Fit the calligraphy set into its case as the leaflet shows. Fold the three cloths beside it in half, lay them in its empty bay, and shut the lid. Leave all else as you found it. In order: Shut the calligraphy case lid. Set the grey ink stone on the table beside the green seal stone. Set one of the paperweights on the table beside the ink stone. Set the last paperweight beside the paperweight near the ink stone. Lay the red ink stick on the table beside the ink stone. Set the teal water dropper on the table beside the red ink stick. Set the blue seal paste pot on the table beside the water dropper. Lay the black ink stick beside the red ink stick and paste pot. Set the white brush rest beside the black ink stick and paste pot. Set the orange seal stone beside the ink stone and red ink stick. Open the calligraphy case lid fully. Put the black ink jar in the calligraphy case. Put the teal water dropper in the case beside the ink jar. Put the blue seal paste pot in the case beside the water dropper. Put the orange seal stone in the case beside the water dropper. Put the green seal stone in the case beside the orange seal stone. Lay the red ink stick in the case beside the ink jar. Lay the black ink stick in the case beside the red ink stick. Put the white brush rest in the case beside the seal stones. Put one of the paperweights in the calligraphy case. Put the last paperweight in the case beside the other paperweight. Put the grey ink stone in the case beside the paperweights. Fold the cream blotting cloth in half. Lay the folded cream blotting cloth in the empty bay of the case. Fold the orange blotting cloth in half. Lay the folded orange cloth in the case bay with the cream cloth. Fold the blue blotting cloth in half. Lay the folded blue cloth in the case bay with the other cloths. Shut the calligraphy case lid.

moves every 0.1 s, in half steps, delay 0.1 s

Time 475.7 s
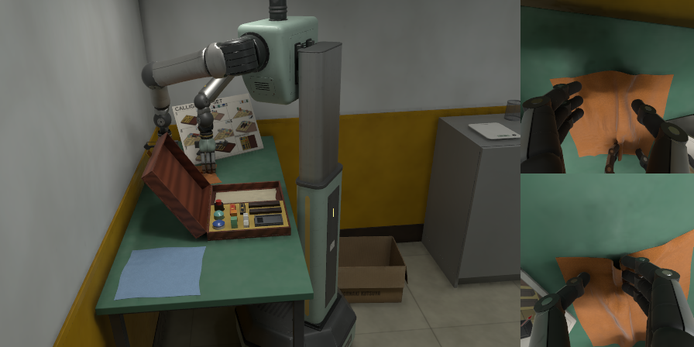C525 R434708717500600496507496400044t500467645i523529646m500529646r477529646e478588757 L391699698500600499491501600070t500545645i523456647m500457647r477458647e404581640

R501496484504492501500t500505499r500497500 L503516509500492500500t500501500i500504500
R501498482502492500500t500502500i500498500 L503514509500492500500t500499500
R501498482502490500500 L505514509500492500500t500498500i500501500r500501500
R501498484502490500500t500496501i500503501m500503501r500504501 L503514507500492502500t500493500i500502500m500503500r500502500
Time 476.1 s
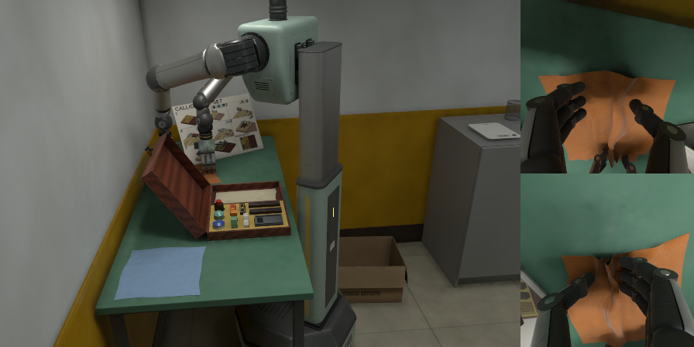C525 R434707714500600498514498401035t500473644i523526646m500526646r477525646e476588755 L391702700501600499485501599065t500543645i523460647m500460647r477461647e407585643

R501500484502492500500t500494502i500505501m500505501r500505501 L501514506502492502500t500499500i500501500m500501500r500501500
R503500484502492500500t500495501 L502512502502492500500r500500499
R503502484502492500500m500502500 L502512500500492500500m500499500r500499500
R502504490502494500500t500499500 L502510500t500501500
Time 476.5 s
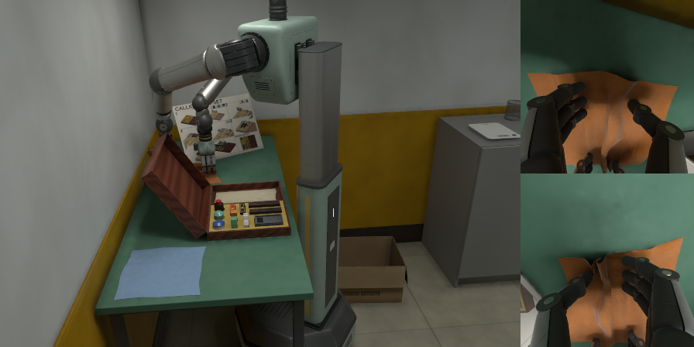C525 R434707710500600499521499402044t500468645i523530647m500530647r477529647e474588752 L391706701501600500479501598061t500540645i523461647m500462647r477462646e409588645

R501508494 L504510501
R501506496 L502506498
R502504498 L502504498
hold
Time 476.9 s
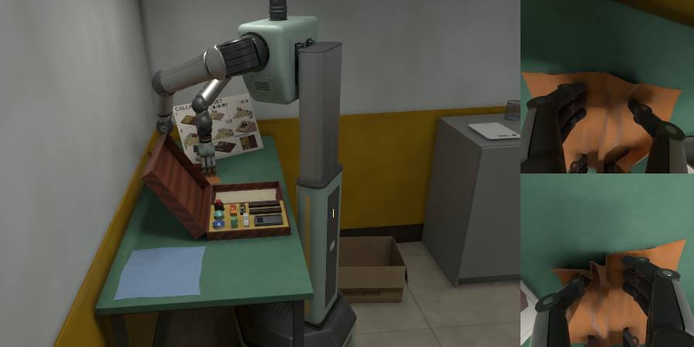C525 R434708709500600500522500403045t500467645i523530647m500530647r477530647e473589750 L391708702500600499478501597062t500540645i523461647m500461647r477460647e411590646

R502504498t500501500
Ri500501500
hold
Rr500501500 Lr500501500
Li500501500
Ri500502500
hold
R502500500t500502500r500502500
R502494500
R502486502r500501500
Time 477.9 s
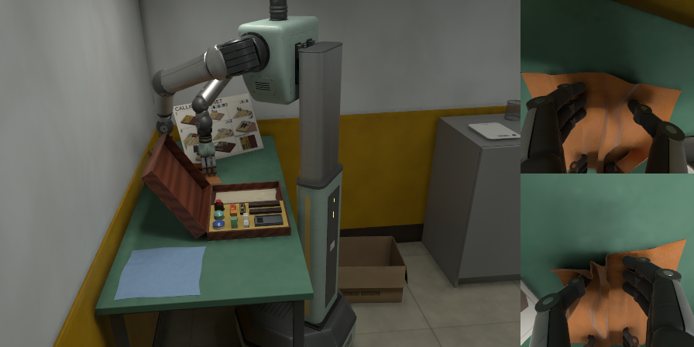C525 R434708709500600500522500403044t500468645i523531646m500530647r477531647e473589750 L391708702500600499478501597062t500540645i523461647m500461647r477461647e411590646

R501480504t500501500i500499500
R501476506t500499500r500499500
R501476506 Lt500501500
R501476506
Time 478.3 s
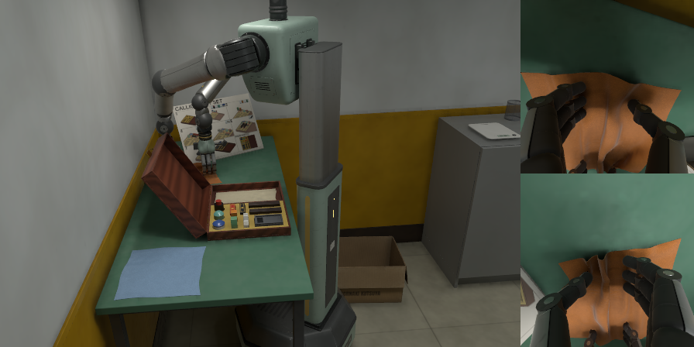C525 R434705710500600500522500403043t500469645i523531646m500530647r477531647e474587752 L391708702500600499478501597062t500540645i523461647m500461647r477461647e411590646

R501478506 Li500502500r500502500
R501478506
R501480504
R502488502 Lt500501501
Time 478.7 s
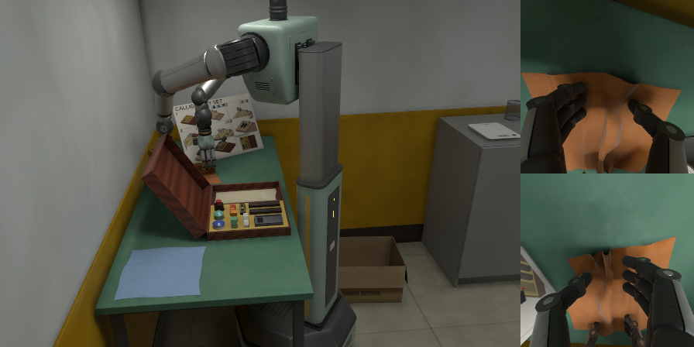C525 R434699712500600500522500403044t500468645i523530646m500530647r477531647e475583755 L391708702500600499478501597062t500541645i523461647m500461647r477461647e411590646

R502496502
hold
hold
hold
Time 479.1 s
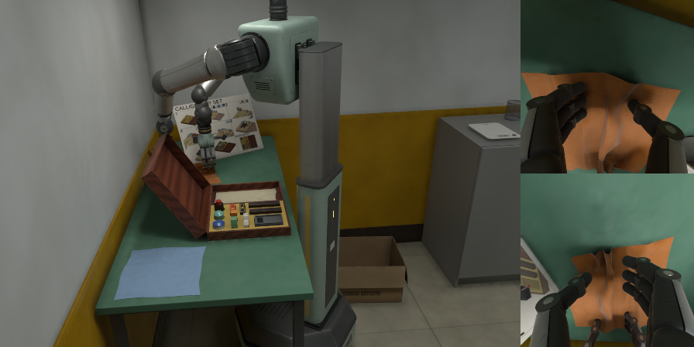C525 R434699712500600500522500403044t500468645i523530646m500530647r477531647e475583755 L391707702500600500478500597062t500540645i523461647m500461647r477461647e410590646

hold
Lt500502500
R500500500
Lr500500499
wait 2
Lt500497500i500504500m500503500r500504500
L502502500t500493500i500507500m500507500r500507501
L502502502t500490500i500511500m500510500r500510501
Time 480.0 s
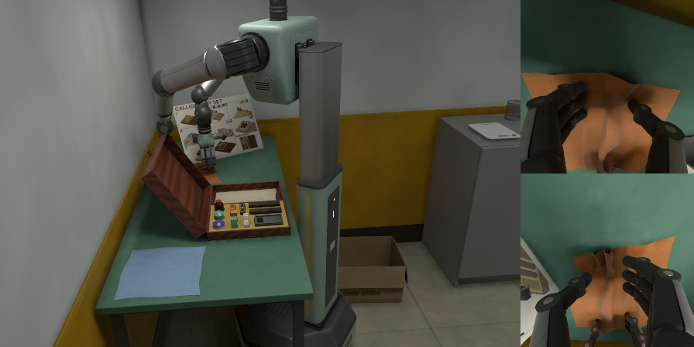C525 R433699712500600500522500403044t500468645i523530646m500530647r477531647e475583755 L391708702500600500478500597060t500540645i523461647m500462647r477463646e410590646

Lt500495500m500505500r500504501
L502504500t500495500i500505500m500505500r500505500
Lt500499500i500505500m500504500
L502504498t500492498i500504499m500504499r500505499
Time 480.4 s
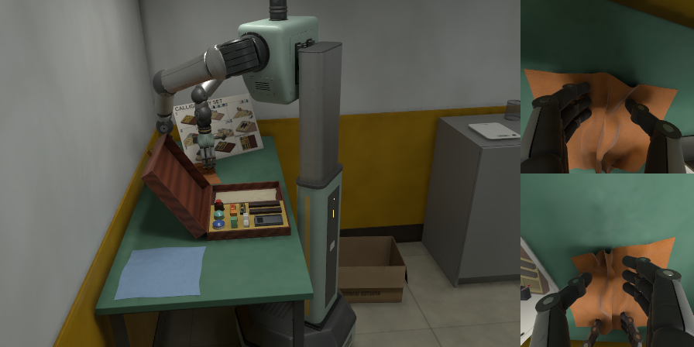C525 R433699712500600500522500403044t500468645i523530646m500530647r477531647e475583755 L391707703500600499477501597049t500536645i523467647m500469647r477469647e411590647

Lt500483496i500509498m500508498r500509498
L502504498t500477493i500513497m500510497r500511497
L502502500500500500500t500481495m500509498r500510498
Lt500491498i500510499
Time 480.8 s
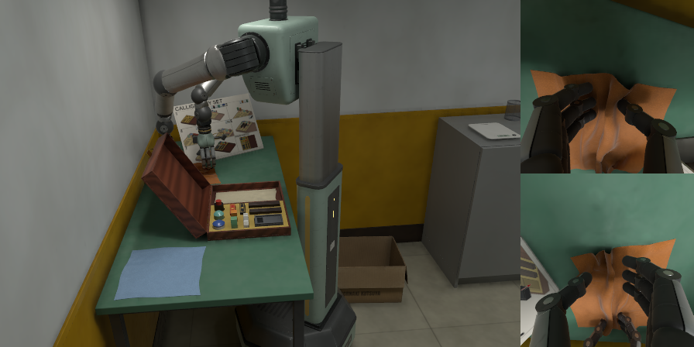C525 R433699712500600500522500403044t500468645i523530646m500530647r477531647e475583755 L391708702500600499477501597025t500520641i523473645m500478645r477478645e412590647

L502500500t500499502m500503501r500504501
Lt500504503i500502501
R502498498 Lt500505503
Li500500501m500500501r500500501
Lt500503501i500500501m500500501
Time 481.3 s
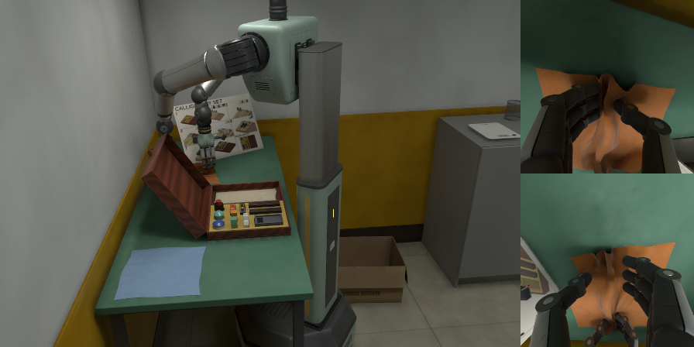C525 R433699712500600500522500403044t500468645i523530646m500530647r477531647e475583755 L391708703500600499477501597019t500518643i523480645m500482645r477483645e412590648

L502500498t500509502i500494502m500494502r500493502
Lt500519503i500484502m500483502r500482502
Lt500524501i500478501m500479501r500479501
Lt500523500i500478500m500477500r500477500
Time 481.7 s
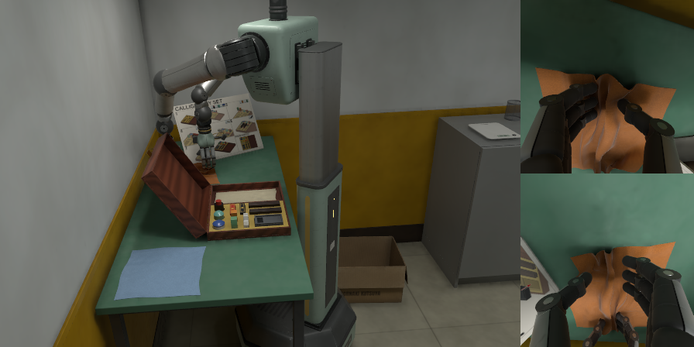C525 R433699712500600500522500403044t500468645i523530646m500530647r477531647e475583755 L391708703500600499477501597035t500527644i523473646m500474647r477475647e412590648

Lt500521499i500481499m500480499r500479499
Lt500517499i500485499m500484499r500483499
L503502494t500512500i500489500m500488499r500487499
Li500492500r500491499
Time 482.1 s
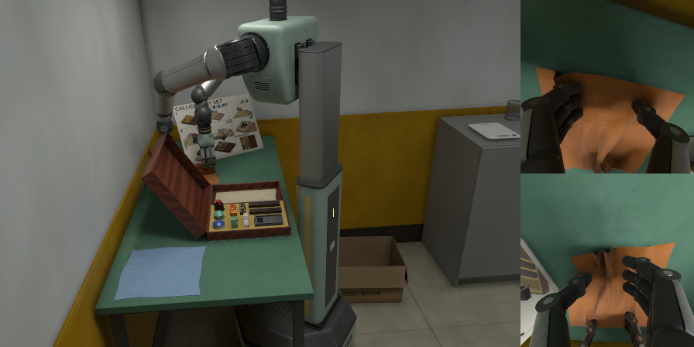C525 R433699712500600500522500403044t500468645i523530646m500530647r477531647e475583755 L391708703500600499477501597077t500547644i523454646m500453646r477453646e412590648

Lt500503500i500497500m500498500r500497500
Lt500493501i500504501m500506501r500506501
L503500496t500485500i500508501m500510501r500511501
Lt500478498i500513500m500513500r500514500
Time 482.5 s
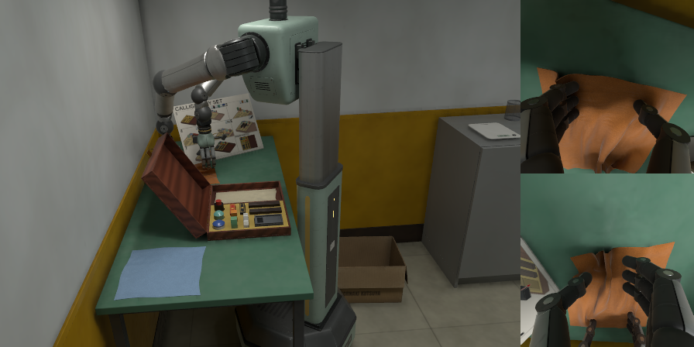C525 R433699712500600500522500403044t500468645i523530646m500530647r477531647e475583755 L391708703500600499477501597079t500548645i523451646m500451646r477451646e411590647

L503502494t500477497i500513500m500511500r500512500
Li500512500m500509500r500509500
L503502496t500491499i500511500m500508500r500507500
L502502498t500497501i500510500m500507500r500507500
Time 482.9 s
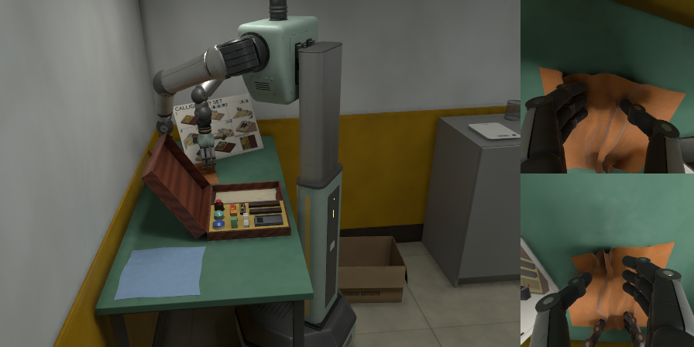C525 R433699712500600500522500403044t500468645i523530646m500530647r477531647e475583755 L391708702500600499477501597044t500526642i523461646m500464646r477464646e411590647

Lt500501502
Lt500502501
L502502500t500502501i500508500m500503500
hold
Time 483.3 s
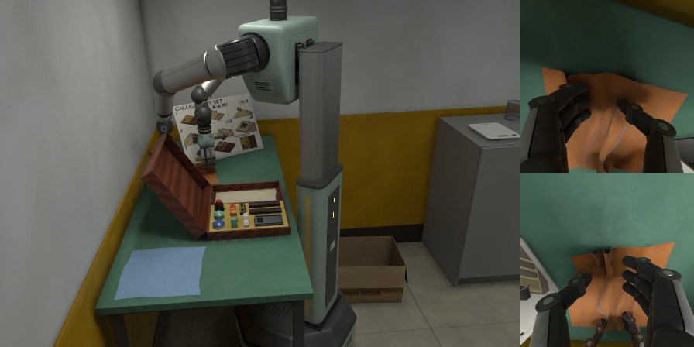C525 R433699712500600500522500403044t500468645i523530646m500530647r477531647e474583755 L391708701500600498477502597040t500525644i523463647m500468646r477469646e411590647

Lt500503501
L502502500
hold
Lt500503501
hold
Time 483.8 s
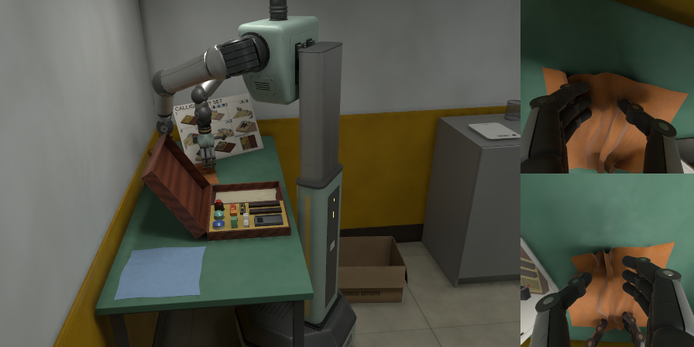C525 R433699712500600500522500403044t500468645i523530646m500530647r477531647e475583755 L391708701500600499477501597040t500526644i523464647m500469646r477470646e411590646

hold
L502496502
L502488502t500504501m500501500
L500482500
L503480496t500503500m500501500r500501500
L503486496t500502500
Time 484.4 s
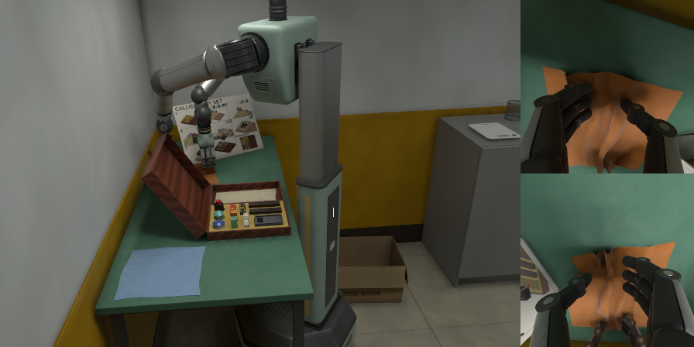C525 R433699712500600500522500402044t500468645i523530646m500530647r477531647e475583755 L391706702500600499477501597042t500529645i523470647m500469646r477470646e410588646

L502492498
hold
hold
L503496496500506500500t500498500i500502500m500501500r500501500
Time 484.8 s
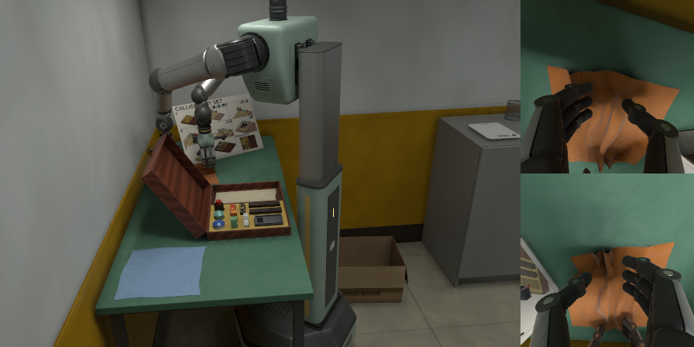C525 R433699712500600500522500403044t500468645i523530646m500530647r477531647e475583755 L391704702500600499477501597043t500531645i523470647m500470646r477470646e409587645

L503494494498510500500t500495500i500505500m500505500r500505500
Lt500492500i500509500m500508500r500508500
L502498498500502500500t500495500i500505500m500510500r500506500
L502500498t500495500i500505500m500505500r500505500
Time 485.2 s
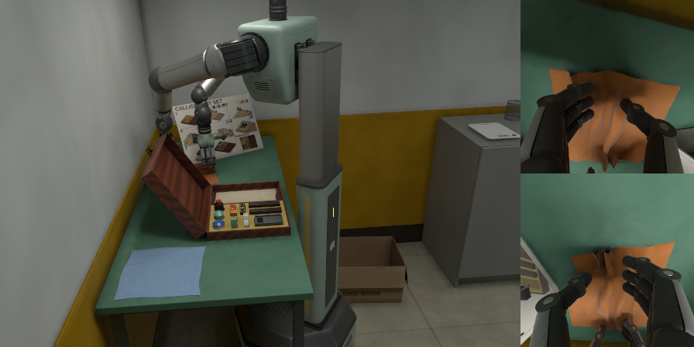C525 R433699712500600500522500403044t500468645i523530646m500530647r477531647e475583755 L391704701500600498482502598036t500527645i523475647m500474646r477474646e409587645

L502502498t500495500i500504500m500504500r500504500
L502504498t500495499m500501500r500502500
L502506498t500499500i500501500
L502508498t500498500i500501500m500501500r500501500
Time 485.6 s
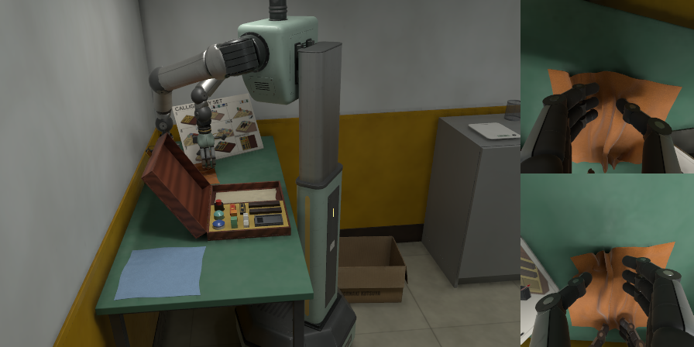C525 R433699712500600500522500403044t500468645i523530646m500530647r477531647e475583755 L391704701500600499482501598024t500522645i523480647m500480646r477480646e409587645

L502508498t500494498i500504499m500504499r500503499
L502508498t500500501i500501500m500501500r500499500
L502508498t500497500i500502500m500502500r500501500
L502506498t500498500i500502500r500502500
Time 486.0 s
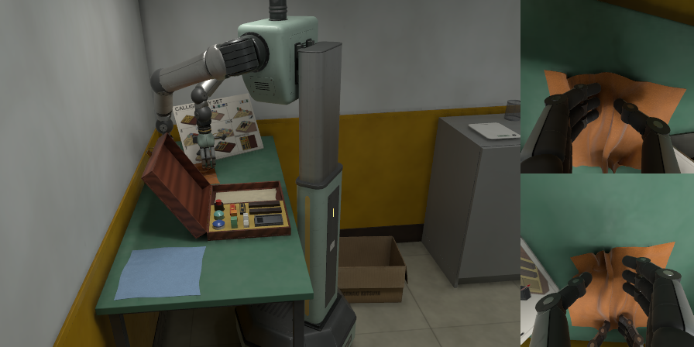C525 R433699712500600500522500403044t500468645i523530646m500530647r477531647e475583755 L391707701500600499482501598019t500519644i523482646m500482646r477481646e410589646

Lr500502500
L503502496t500499500
L503504496
Lt500501500
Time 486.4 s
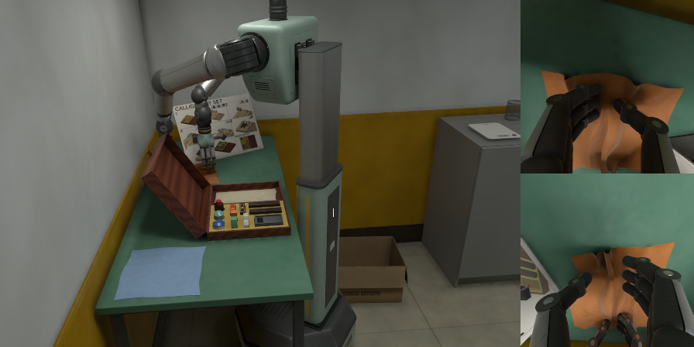C525 R433699712500600500522500403044t500468645i523530646m500530647r477531647e475583755 L391707701500600499482501598017t500517644i523484646m500483646r477482646e410589646

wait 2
Lt500497499i500502499m500502499r500502499
Lt500490496i500505498m500506498r500506498
Lt500483493i500509497m500510497r500510497
Lt500483492i500509497m500509497
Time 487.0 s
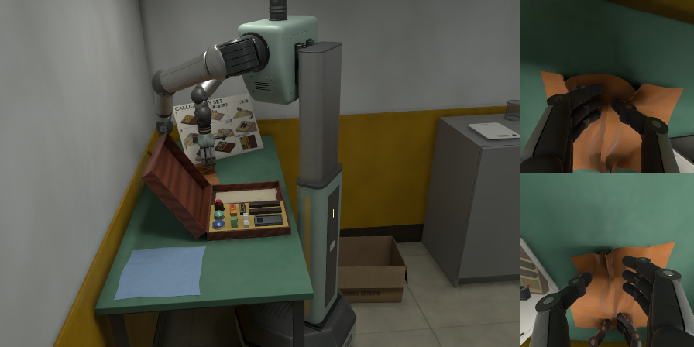C525 R433699712500600500522500403044t500468645i523530646m500530647r477531647e475583755 L391708701500600499482501598010t500513642i523486645m500486645r477485645e411590646

Lt500488495i500508498m500507498r500507498
Lt500492498i500505499m500505499r500505499
Li500504499m500506498r500505499
Lm500507498
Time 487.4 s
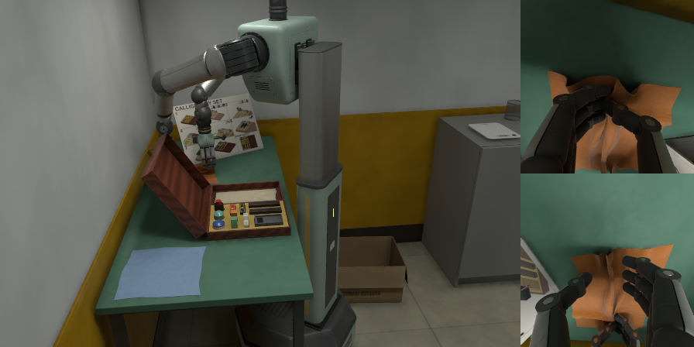C525 R433699712500600500522500403044t500468645i523530646m500530647r477531647e475583755 L391708701500600499482501598000t500501638i523496643m500490645r477493643e411590646

Lt500494498i500503500m500508498r500505499
hold
Lt500493497i500503500m500509497r500504499
Lt500493497m500510497
Lt500493497i500502500r500504500
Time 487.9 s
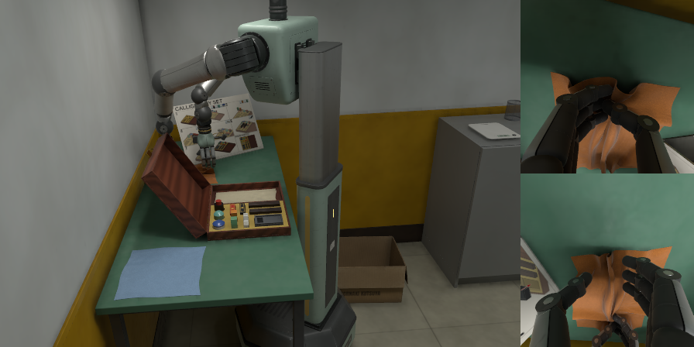C525 R433699712500600500522500403044t500468645i523530646m500530647r477531647e475583755 L391708701500600499482501598000t500501639i523499643m500490646r477496643e411590646

Lt500492497i500502500m500511496
Lr500503499
Lt500492496i500502500m500513496r500503499
Lt500491495m500513495r500504498
Li500502499
Lm500514495
